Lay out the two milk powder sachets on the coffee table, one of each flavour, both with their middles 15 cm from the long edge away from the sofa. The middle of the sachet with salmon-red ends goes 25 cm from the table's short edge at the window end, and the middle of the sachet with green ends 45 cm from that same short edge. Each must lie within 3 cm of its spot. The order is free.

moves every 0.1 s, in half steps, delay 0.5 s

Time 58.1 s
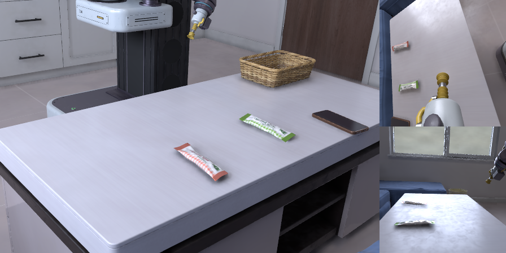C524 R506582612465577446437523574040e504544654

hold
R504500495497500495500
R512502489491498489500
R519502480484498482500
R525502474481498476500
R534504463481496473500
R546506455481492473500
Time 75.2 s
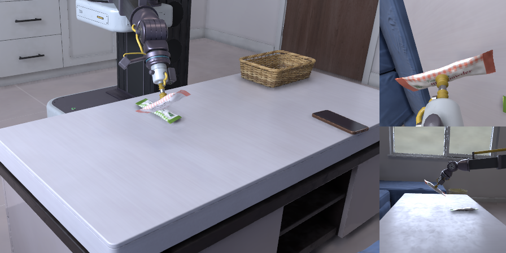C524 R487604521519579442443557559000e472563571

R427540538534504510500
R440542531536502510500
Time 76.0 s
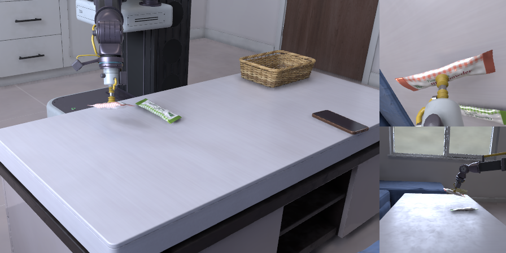C524 R452616539506595468442529576000e446565579

R496530502512500502500
R499518502504500501530
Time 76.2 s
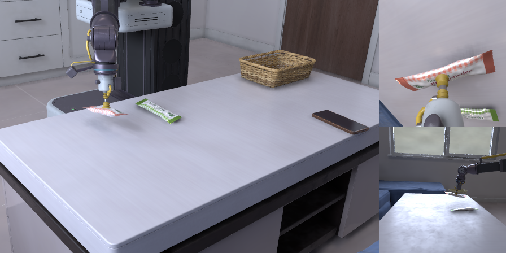C524 R448621540503598481441517579000e443568575

hold
hold
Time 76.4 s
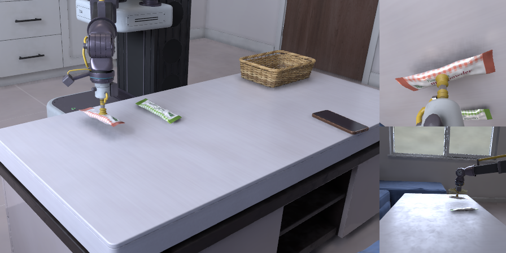C524 R446626541501600493441506580000e442572570

hold
hold
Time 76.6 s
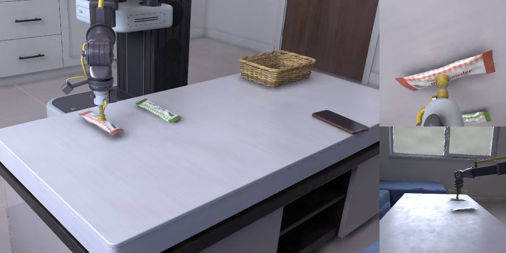C524 R445630542500600499441501581000e442576567

hold
hold
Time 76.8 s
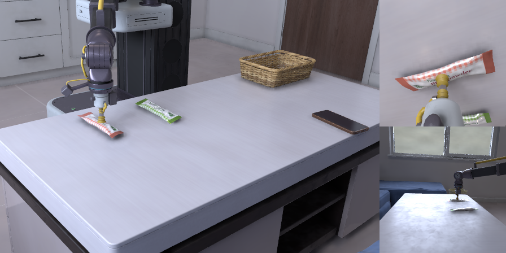C524 R445631542500600500441500581000e442577566

hold
R500488500496500499500
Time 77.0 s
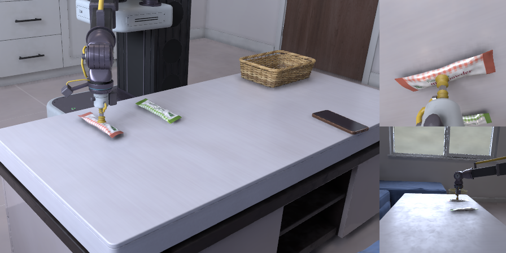C524 R445631542500600500441500581040e442577566

R500472500488500498500
R499458504480500496500
R499452507473500495500
R498446509467500496500
R498448512467500496500
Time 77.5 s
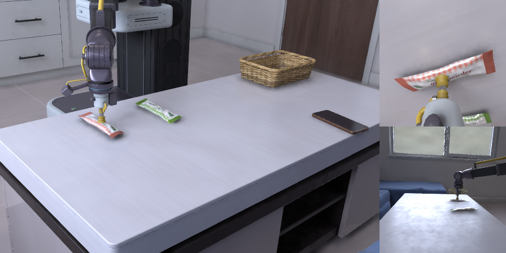C524 R445631542500600500441500581040e442577566

R498446514467500496500
R499448517465500495500
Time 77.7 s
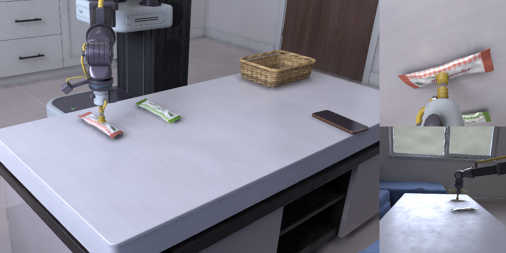C524 R445628542500600496441503581040e442575568

R498450522465500495500
R496452523467500496500
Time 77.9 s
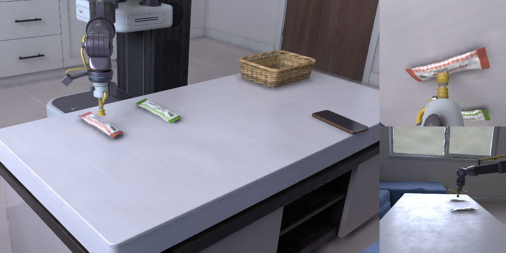C524 R445623543502599487441512580040e441571573

R496460520471500497500
R497470519478500498500
